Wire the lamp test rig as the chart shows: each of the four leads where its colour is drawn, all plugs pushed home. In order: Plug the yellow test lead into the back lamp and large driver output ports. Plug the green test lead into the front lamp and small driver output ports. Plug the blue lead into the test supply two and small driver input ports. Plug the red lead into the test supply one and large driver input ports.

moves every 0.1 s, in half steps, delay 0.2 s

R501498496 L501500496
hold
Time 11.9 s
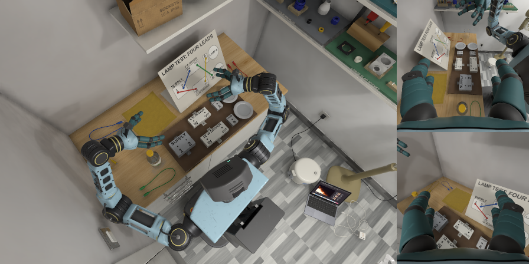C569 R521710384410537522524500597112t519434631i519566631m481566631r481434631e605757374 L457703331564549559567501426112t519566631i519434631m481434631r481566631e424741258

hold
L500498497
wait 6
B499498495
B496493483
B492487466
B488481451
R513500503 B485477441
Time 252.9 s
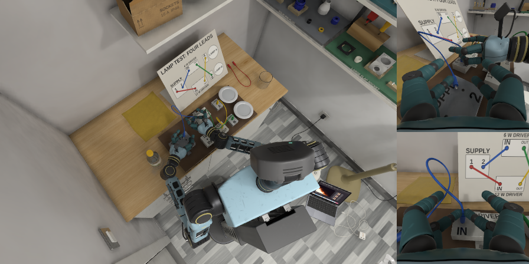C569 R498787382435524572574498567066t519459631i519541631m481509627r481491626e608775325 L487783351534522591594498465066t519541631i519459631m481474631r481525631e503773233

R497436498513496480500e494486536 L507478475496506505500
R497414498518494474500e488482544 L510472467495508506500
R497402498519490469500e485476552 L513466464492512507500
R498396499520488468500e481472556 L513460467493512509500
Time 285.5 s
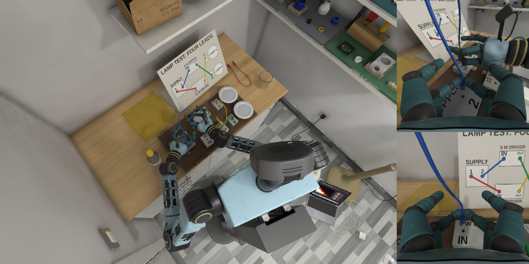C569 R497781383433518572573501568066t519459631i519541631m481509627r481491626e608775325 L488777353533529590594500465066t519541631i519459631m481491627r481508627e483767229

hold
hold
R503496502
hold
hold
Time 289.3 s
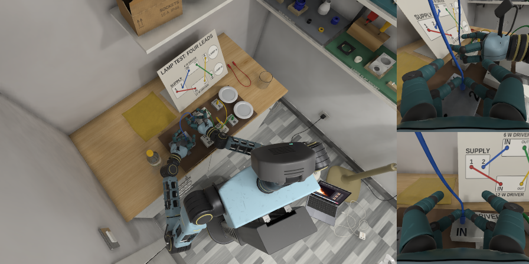C569 R497788383434522572574499568066t519459631i519541631m481509627r481491626e607775324 L488784352533530590594500466066t519541631i519459631m481491627r481508626e483767228

hold
hold
hold
R500512503 L500512503
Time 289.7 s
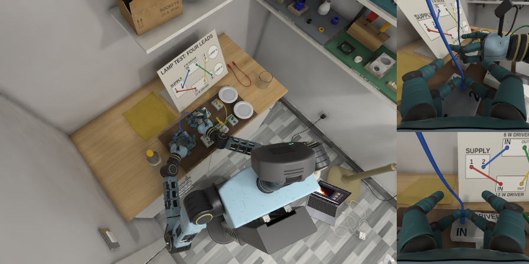C569 R497788383434522572574499568066t519459631i519541631m481509627r481491626e607775324 L488784352533530590594500466066t519541631i519459631m481491627r481508626e483767228

R500516503 L500516503
R499518504e494504485 L500518503
R501522506e493504479 L499520504
R501518506e493504477 L499518504
R502520504e493504479 L501520506
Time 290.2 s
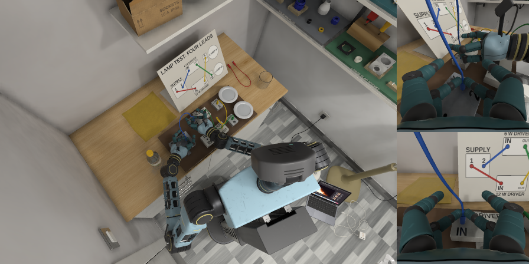C569 R497789383434522572573499568066t519459631i519541631m481509627r481491626e607776323 L488785352533530590594500465066t519541631i519459631m481491627r481508626e483767228

R501520506
hold
hold
hold
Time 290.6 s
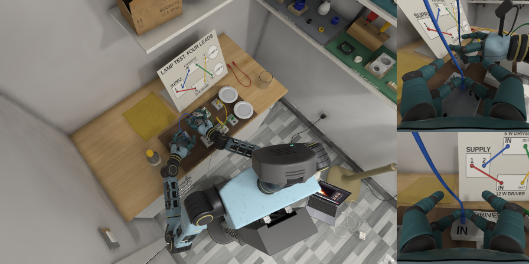C569 R497789382434522572573499568066t519459631i519541631m481509627r481491626e606776320 L488785352533530590594501466066t519541631i519459631m481491627r481508626e484767228

R501514508 L499514504
R502508507 L500508503
R502502507 L502502501
R501498506 L502498501
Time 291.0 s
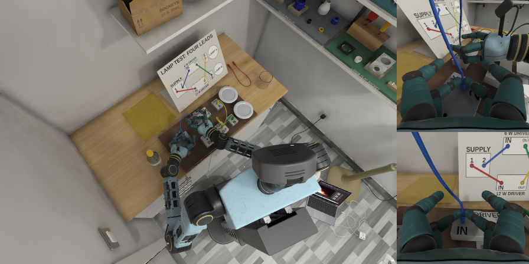C569 R497789382434522572573499568066t519459631i519541631m481509627r481491626e606776320 L488785352533530590594501466066t519541631i519459631m481491627r481508626e483767228

R502498504 L503496500
hold
L503498500
hold
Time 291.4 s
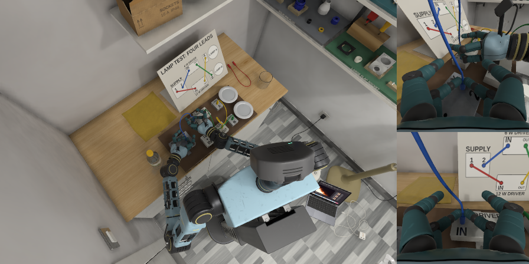C569 R497789383434523572573499568066t519459631i519541631m481508627r481491626e606777320 L488785352533531589594500465066t519541631i519459631m481491627r481508626e483767228

hold
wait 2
L504500501
hold
hold
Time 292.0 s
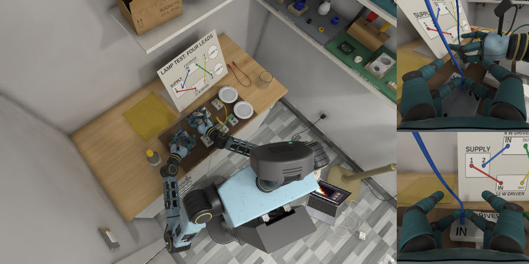C569 R497789383434523572574499568066t519459631i519541631m481508627r481491626e606776320 L488785352533530589594500465066t519541631i519459631m481491627r481508626e483766228

Rt500506500i500494500m500509504r500490505 Lt500500496i500501493m500494502r500507502
Rt500512500i500488500 Lt500490485i500512482m500465504r500535504
Rt500512500i500488500r500491504 Lt500487483
Rt500502500i500496500m500499501r500501501 Lt500489486i500511486
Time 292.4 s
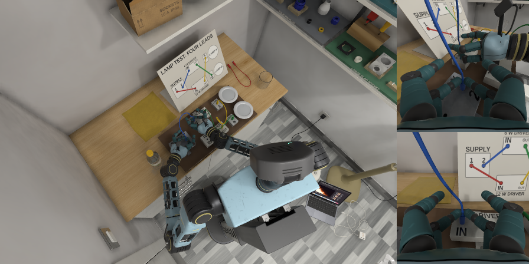C569 R497789383434523572574499568061t519462631i519539631m481511628r481488628e606776320 L488785352533530589594500465064t519540629i519460628m481489628r481511627e484766228

Rt500504500i500495500m500510501r500490501 Lt500498496i500500499m500493497r500507497
Ri500496500m500511501 Lt500497500i500509498m500517490r500484490
Lt500498497i500502497m500510484r500489484
Rm500506500r500495500 Lm500509484r500491484
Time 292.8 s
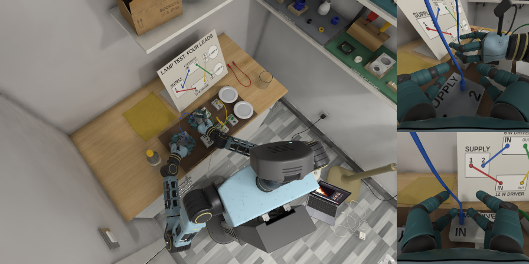C569 R497789383434523572574499568044t519470631i519530631m481518631r481480631e606776320 L488785352533531589594500465042t519529614i519471615m481460630r481539629e484766228

Lm500503487r500497488
Lt500498498i500503498m500499499r500500499
Lt500490495i500514492m500512496r500487495
Lt500498499i500502499m500502499r500498499
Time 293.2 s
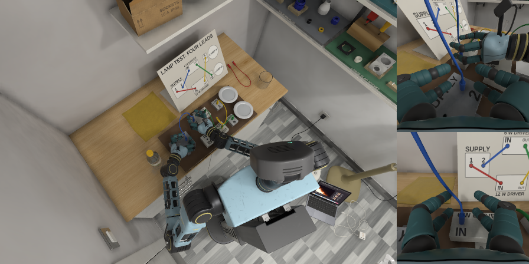C569 R497789383434523572574499568039t519473631i519527631m481527631r481473631e606776320 L488785352533531589594500465036t519526610i519474611m481473613r481527613e484766228

Lt500503502i500496501m500501496r500501497
Lt500506503
R504498498 L501498498
R509496492 L499496492r500501499
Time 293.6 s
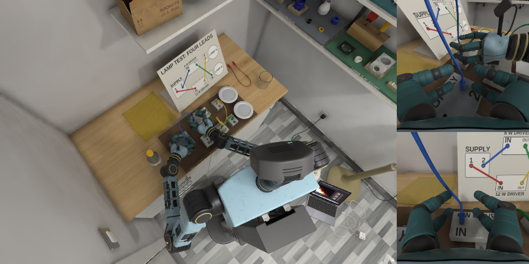C569 R497789383434523572574499568039t519473631i519527631m481527631r481473631e606776320 L488785352533531589594500465030t519524610i519477609m481476612r481524611e484766228

R518494484 L495492481
R530488468 L488486460
R543482455 L484482444
R551476446e554506471 L479480433
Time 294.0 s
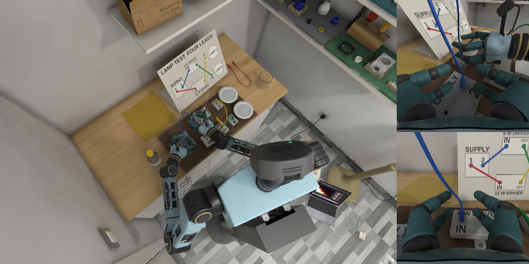C569 R499788381434523572574499568039t519473631i519527631m481527631r481473631e608777319 L487784350533531589594500465035t519526610i519474610m481475611r481526610e483766226

R555474444e555502472 L478480429
R554470445e554500471 L478480429
R549470447e549498470 L477482433
R541474458e537498476 L482488445
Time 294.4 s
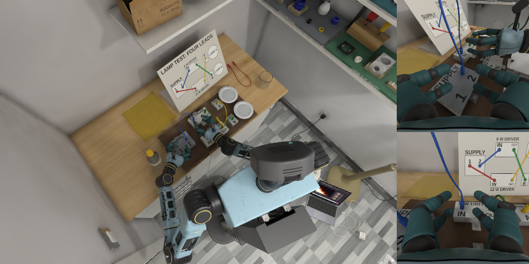C569 R508784372434523572573499568039t519473631i519527631m481527631r481473631e616778314 L483781338533531589594500465036t519526611i519474611m481475611r481526610e485759217

R528482471 L489492463
R514490486 L495496481
L498498493
hold
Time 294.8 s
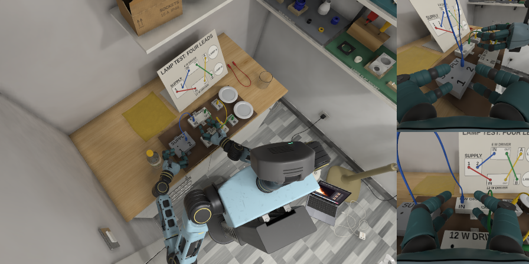C569 R514780365434523572573499568039t519473631i519527631m481527631r481473631e624777310 L480778329533531589594500465036t519526611i519474611m481475611r481526610e489754210

hold
hold
B499500500
B491497500
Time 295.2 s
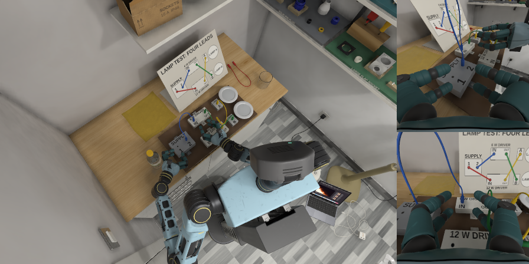C569 R514780365434523572574499568039t519473631i519527631m481527631r481473631e624777309 L479778329533531589594500465036t519526611i519474611m481475611r481526610e490754209

B476493500
B464490500
B461489500
R509496492 B469491500
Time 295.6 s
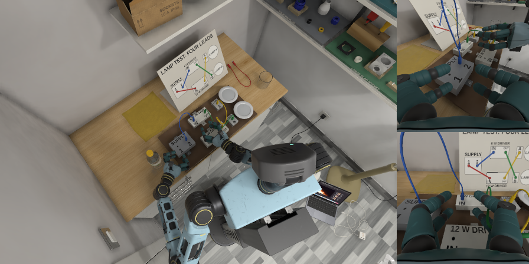C569 R517781361434524572574499568039t519473631i519527631m481527631r481473631e628777305 L483779325533531589594499465036t519526611i519474611m481475611r481526610e493754205

B483495500
hold
hold
hold
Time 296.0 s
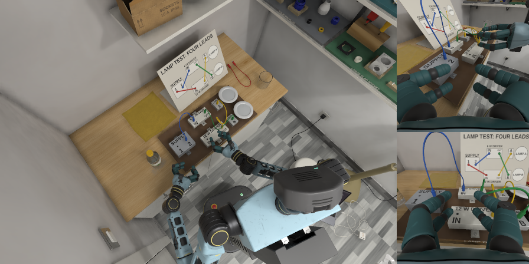C569 R528779348434522572574499568039t519473631i519527631m481527631r481473631e636777295 L493777312533530590594501465036t519526611i519474611m481475611r481526610e501754195

hold
hold
hold
hold
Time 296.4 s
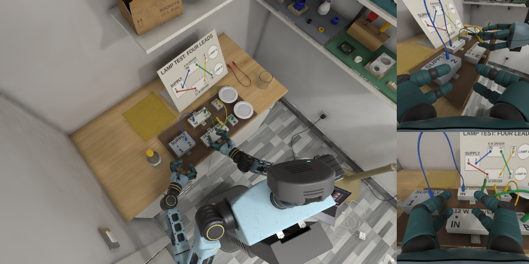C569 R525780351434523572574499568039t519473631i519527631m481527631r481473631e636777295 L491779315533531589594500465036t519526611i519474611m481475611r481526610e501754195

hold
hold
hold
hold
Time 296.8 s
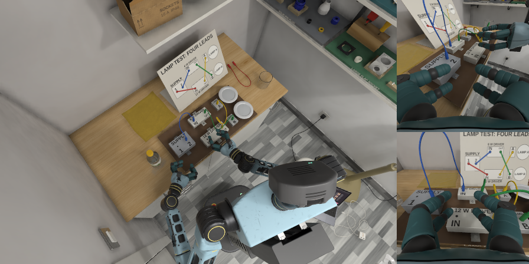C569 R526780351434523572574499568039t519473631i519527631m481527631r481473631e636777295 L491779315533531589594500465036t519526611i519474611m481475611r481526610e501754195

hold
Rt500496501i500504501m500504501r500496501
Rt500485503i500515503m500516503r500485503
Rt500472502i500529502m500529502r500471502
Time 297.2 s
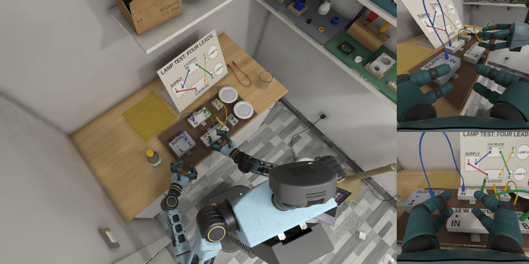C569 R526780351434523572574499568039t519472631i519527631m481527631r481473631e636777295 L491778314533531589594500465036t519526611i519474611m481475611r481526610e501754195

Rt500470499i500534499m500534499r500466499
Rt500476497i500526497m500526497r500474497
Ri500515497r500485497
hold
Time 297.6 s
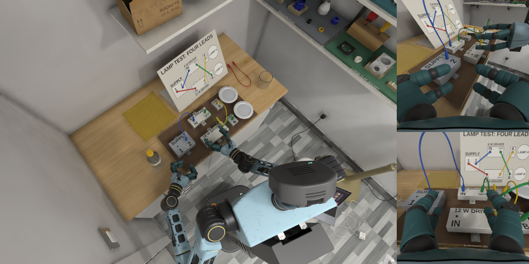C569 R526780351434523572574499568097t519443633i519556634m481556634r481444634e636777295 L491778315533531589594500465036t519526611i519474611m481475611r481526610e501754195

hold
R498498493t500502500i500498500m500497500r500503500 Lt500502502i500498502m500497502r500503502
R494496485t500511500i500489500m500488500r500511500 Lt500512510i500488510m500487510r500512510
R490488474502498497500t500511500 Lt500512509i500488509m500488509
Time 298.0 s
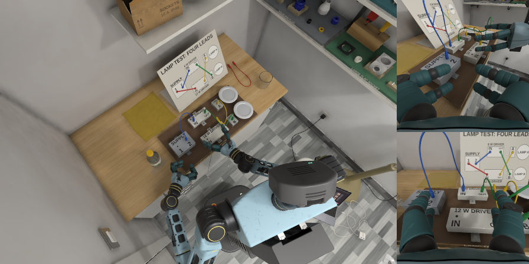C569 R526780351434523572574499568112t519435631i519565632m481565631r481435631e636777295 L491778315533531589594500465036t519526611i519474611m481475611r481526610e501754195

R489476468505494494500t500511499i500490499m500489499r500510499 Lr500509507
R494456475510486485500t500510499i500491499m500490499r500510499
R502436488516480477500t500511497i500490499m500489497r500510499e506494553
R515416510522474469500t500512490i500489494m500488490r500512493e513488587
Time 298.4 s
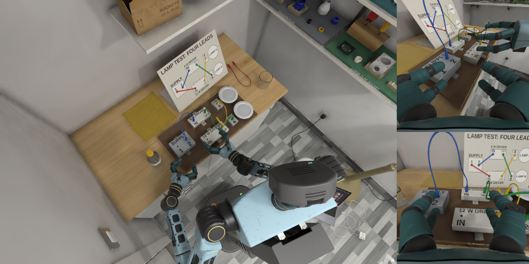C569 R524778347434523571573497569092t519446631i519555632m481554631r481445632e634778294 L491778315533531589594500465058t519537620i519463619m481463619r481537619e501754195

R527404527526470464500t500517484i500488488m500485485r500513487e518476609
R544396545527468463500t500515484i500483482m500484483r500517482e529462625
R556392558527468463500t500512488i500486485m500487487r500514485e541442632
R568390569529470464500t500509493i500489489m500491491r500510489e553424629
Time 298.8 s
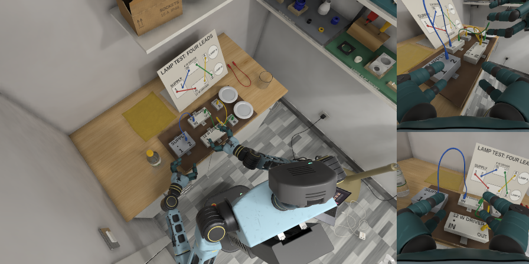C569 R526762348428528563557473577058t519466619i519540624m481536621r481461623e636776306 L491778315533530589594500465060t519538620i519462620m481462620r481538620e501754195

R576386575530472468500t500508496i500491493m500492495r500509494e568406617
R582384577531474474500t500502498i500492496m500493497r500508497e580392599
R583380579530476478500t500504499i500496498m500497499r500503498
R584378577531480484500i500497499m500497500r500504499
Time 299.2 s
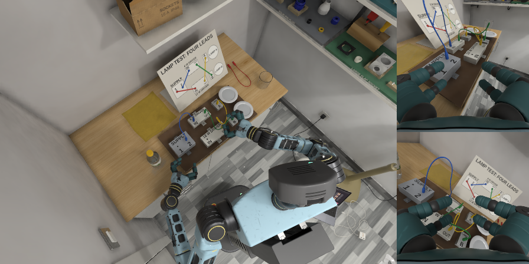C569 R538743360424534555534449579031t519478609i519525611m481524610r481475610e645764329 L491779315533531589594500465060t519538620i519462620m481462620r481538620e501754195

R584374577530482491500t500502499i500497498m500498498r500503498
R581374575527486501500t500504498i500492496m500492496r500509496
R577374574524492511500t500502500i500497499m500497499r500503499
R568378572520498526500t500500501i500500501m500500501r500499501
